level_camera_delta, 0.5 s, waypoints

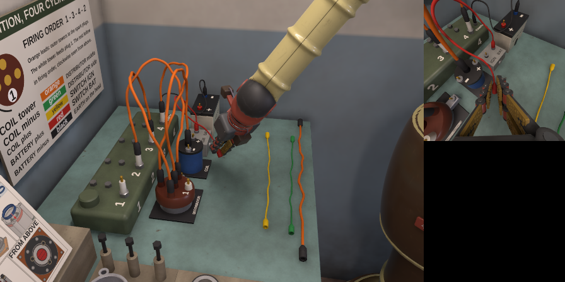R 16 593 862, -27 80 53, 89 0 45, 11. Base. Camera 1471, 0 55 83, 100 0 0

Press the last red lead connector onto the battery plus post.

R476454631562482538496 B500500500
